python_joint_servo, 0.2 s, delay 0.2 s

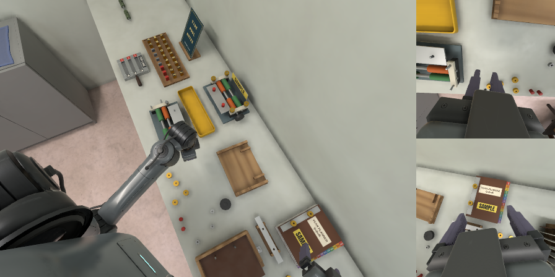R joints -34 -6 23 135 -43 -61 25, 330 -300 202, 57 0 -82, 0 -100 0, 94. L joints -18 -1 2 116 -2 -98 -31, 327 252 119, 0 0 -100, -52 -85 0, 26. Torso joints 595. Base. Head 42 69. Camera 202 37 902, 27 24 -93, 66 -75 0
right.servo_j([-0.587, -0.113, 0.409, 2.364, -0.755, -1.067, 0.429])
right.gripper.move(0.094)
left.servo_j([-0.314, -0.013, 0.030, 2.032, -0.037, -1.715, -0.546])
left.gripper.move(0.026)
torso.move(0.595)
base.move(0.000, 0.000, 0.000)
head.move(0.725, 1.200)

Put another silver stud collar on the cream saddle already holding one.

right.servo_j([-0.587, -0.113, 0.409, 2.364, -0.754, -1.067, 0.428])
left.servo_j([-0.372, 0.145, -0.355, 2.095, -0.012, -1.697, -0.305])
